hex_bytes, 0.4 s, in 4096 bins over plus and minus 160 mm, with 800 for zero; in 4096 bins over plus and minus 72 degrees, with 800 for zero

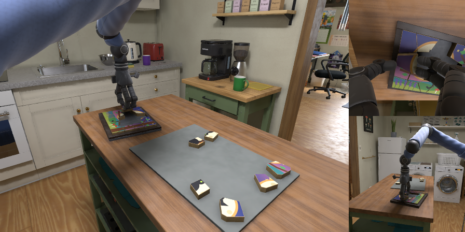R -231 356 943, 2 100 -2, 59 -2 -81, 44, tips 0 -35 159, 15 31 160, -15 31 160. Base. Camera 403, 0 39 92, 100 0 0

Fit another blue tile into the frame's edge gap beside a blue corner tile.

7FF7FB87B800800800CFC800800800800800800800800800800800800
